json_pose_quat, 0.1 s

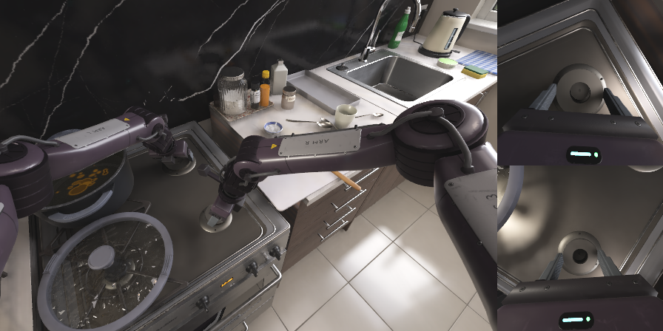R 522 92 895, 13 37 -92, 94 -33 0, 66. L 747 259 894, 49 2 -87, 5 -100 0, 91. Base. Head 0 46. Camera 140 1 1487, 69 0 -72, 0 -100 0
{"right": {"position": [0.522, 0.092, 0.895], "rotation": [0.114, -0.799, -0.567, -0.162], "gripper": 0.066}, "left": {"position": [0.747, 0.259, 0.894], "rotation": [0.006, -0.968, -0.023, -0.251], "gripper": 0.091}, "base": [0.000, 0.000, 0.000], "head": [0.001, 0.798]}

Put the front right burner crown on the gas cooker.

{"right": {"position": [0.520, 0.093, 0.888], "rotation": [0.118, -0.799, -0.567, -0.163], "gripper": 0.054}, "left": {"position": [0.747, 0.259, 0.887], "rotation": [0.006, -0.967, -0.022, -0.254], "gripper": 0.078}, "base": [0.000, 0.000, -0.001]}
